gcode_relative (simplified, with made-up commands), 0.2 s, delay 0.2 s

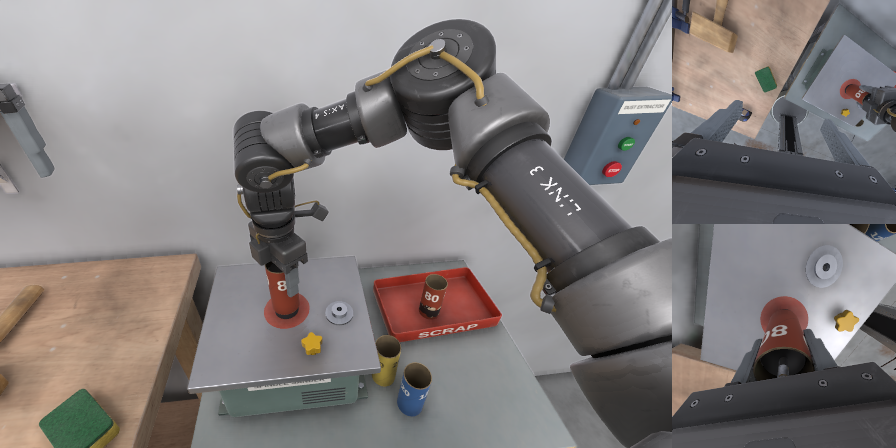R 571 -100 287, 1 0 -100, -94 -35 -1, 54. L 566 212 583, 0 0 -100, 0 -100 0, 110. Base. Camera 129 -32 754, 74 -30 -61, -37 -93 0

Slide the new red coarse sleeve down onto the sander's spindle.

T1 G91 G1 X0.0 Y0.0 Z0.0 A0.0 B0.0 C0.0 S57.9
